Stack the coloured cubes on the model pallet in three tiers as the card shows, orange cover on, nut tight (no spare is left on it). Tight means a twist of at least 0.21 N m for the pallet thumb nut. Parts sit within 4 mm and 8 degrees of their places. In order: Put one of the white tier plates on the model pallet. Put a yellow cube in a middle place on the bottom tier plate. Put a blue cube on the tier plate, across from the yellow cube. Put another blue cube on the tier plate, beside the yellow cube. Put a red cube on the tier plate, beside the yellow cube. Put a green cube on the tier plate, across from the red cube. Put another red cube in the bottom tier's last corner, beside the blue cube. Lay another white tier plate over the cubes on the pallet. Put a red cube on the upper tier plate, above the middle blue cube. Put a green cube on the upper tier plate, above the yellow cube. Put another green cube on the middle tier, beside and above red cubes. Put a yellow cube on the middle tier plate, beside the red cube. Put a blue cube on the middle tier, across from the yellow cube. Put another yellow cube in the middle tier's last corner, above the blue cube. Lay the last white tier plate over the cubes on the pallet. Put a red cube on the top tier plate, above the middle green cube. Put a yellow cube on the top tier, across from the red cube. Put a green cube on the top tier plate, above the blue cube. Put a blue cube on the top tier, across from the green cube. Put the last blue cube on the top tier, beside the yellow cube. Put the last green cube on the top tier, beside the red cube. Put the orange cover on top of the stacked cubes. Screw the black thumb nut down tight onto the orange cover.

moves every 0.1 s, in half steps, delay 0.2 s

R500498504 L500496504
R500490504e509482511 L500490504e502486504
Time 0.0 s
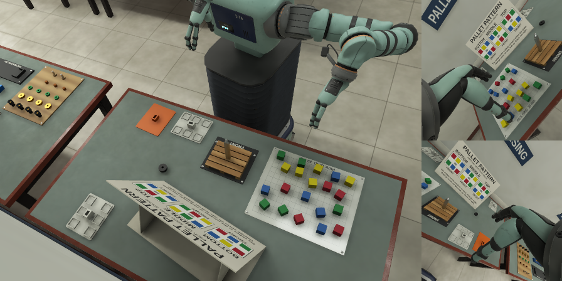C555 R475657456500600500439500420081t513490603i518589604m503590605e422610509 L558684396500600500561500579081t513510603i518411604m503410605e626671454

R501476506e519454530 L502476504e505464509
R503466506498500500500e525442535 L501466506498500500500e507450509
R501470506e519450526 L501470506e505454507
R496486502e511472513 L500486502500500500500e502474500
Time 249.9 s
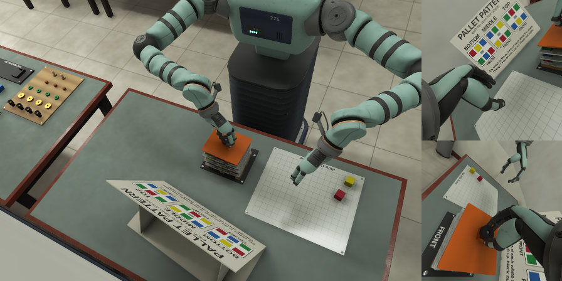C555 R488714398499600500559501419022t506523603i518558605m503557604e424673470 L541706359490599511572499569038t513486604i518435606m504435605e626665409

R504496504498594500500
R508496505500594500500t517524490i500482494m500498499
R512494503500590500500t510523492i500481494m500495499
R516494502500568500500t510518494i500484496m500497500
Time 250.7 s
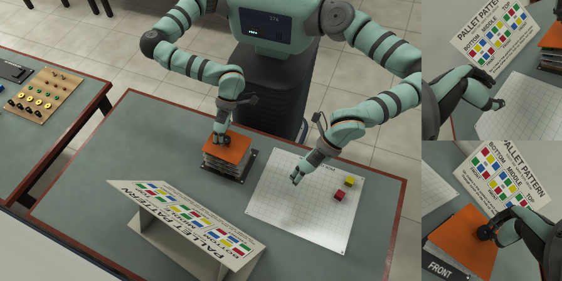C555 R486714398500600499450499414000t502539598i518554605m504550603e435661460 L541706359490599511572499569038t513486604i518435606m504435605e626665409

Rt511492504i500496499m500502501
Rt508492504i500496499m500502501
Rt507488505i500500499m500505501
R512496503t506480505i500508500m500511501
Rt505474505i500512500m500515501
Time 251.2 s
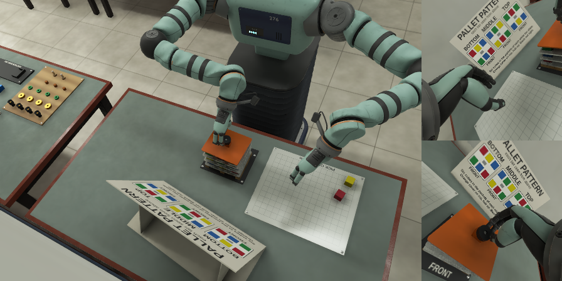C555 R486713398499600499449499414003t501538599i518555605m504552604e436661459 L541706359490599511572499569038t513486604i518435606m504435605e626665409

R512500505t507474504i500512500
Rt511475503i500507500
R500502500t514482501
R496496502t507495501
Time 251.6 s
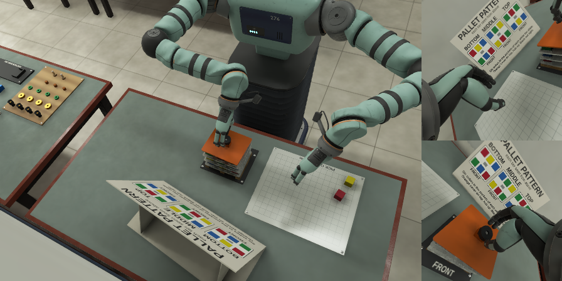C555 R488713398500600500449499414038t505516603i518566605m503567605e437660459 L542706360490599511572499569038t513486604i518435606m504435605e626665409

R498492504t502502501
R498480504t498505501
R495468506
R479466508498494498500t499502500
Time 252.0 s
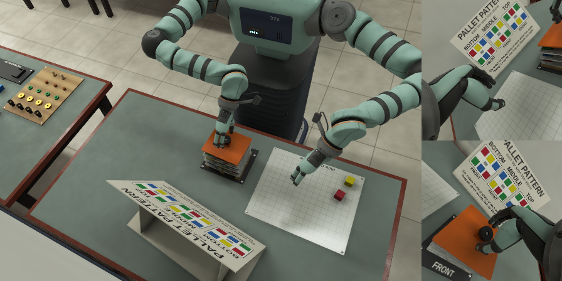C555 R487712398500600500449500414048t514507605i518568605m503568605e437660459 L541706359490599511572499569038t513486604i518435606m504435605e626665409

R459470512498488496500
R436476518499484494500
R420482520499480492500
R415490522499478492500
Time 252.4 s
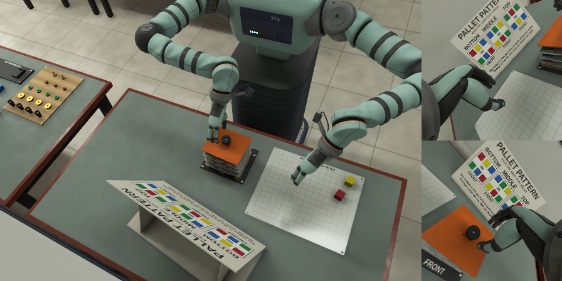C555 R481706399502600499455500411045t513510605i518568605m503568605e431658463 L541706359490599511572499569038t513486604i518435606m504435605e626665409

R417496522499478494500
R422498520499480494500
R426498519499482494500
R430500519499482494500
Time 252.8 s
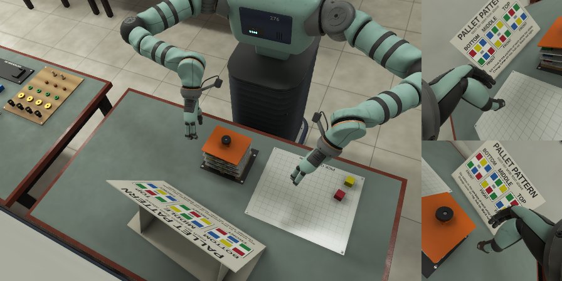C555 R463705404508600499470501405045t513510605i518568605m503568605e416661479 L541706359490599511572499569038t513486604i518435606m504435605e626665409

R434502517499482494500
R440502516499484494500
R450502513498488496500
R467500511498492498500
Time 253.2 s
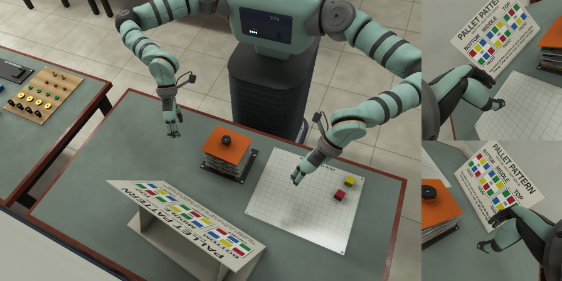C555 R448705407513599499484501401045t513510605i518568605m503568605e408664494 L541706359490599511572499569038t513486604i518435606m504435605e626665409

R479500508500494498500
hold
R498498502
hold
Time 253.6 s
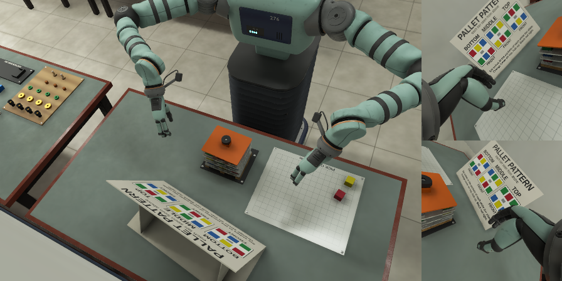C555 R441706409515599500490501400045t513510605i518568605m503568605e405665500 L541706359490599511572499569038t513486604i518435606m504435605e626665409

hold
hold
hold
R502496502
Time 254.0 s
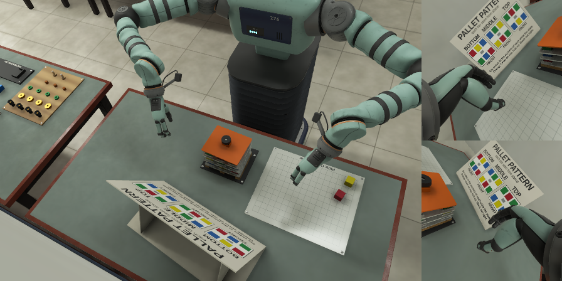C555 R441706409515599500490501401045t513510605i518568605m503568605e405665500 L541706359490599511572499569038t513486604i518435606m504435605e626665409

hold
R502498502
hold
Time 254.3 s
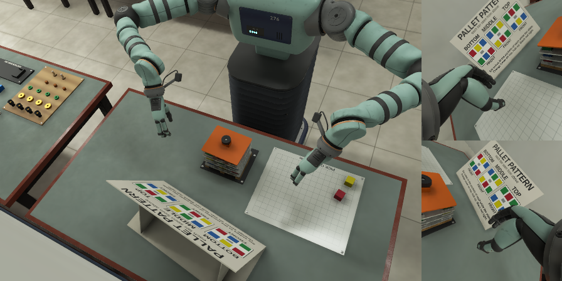C555 R441706409515599500490501401045t513510605i518568605m503568605e405665500 L541706359490599511572499569038t513486604i518435606m504435605e626665409

hold
hold
hold
hold
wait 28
done
